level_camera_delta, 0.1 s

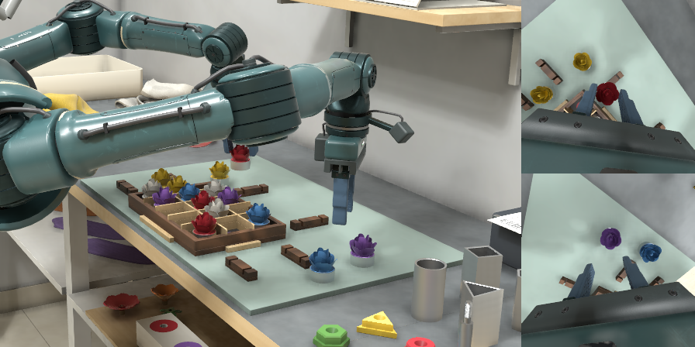R 134 428 1243, 0 100 0, -24 0 -97, 52. L -27 410 1534, 14 94 32, 93 -1 -37, 39. Base. Camera 514, 1 29 96, 100 -2 0

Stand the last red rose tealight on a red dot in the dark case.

R529504481500500499500 L456495476499489501497
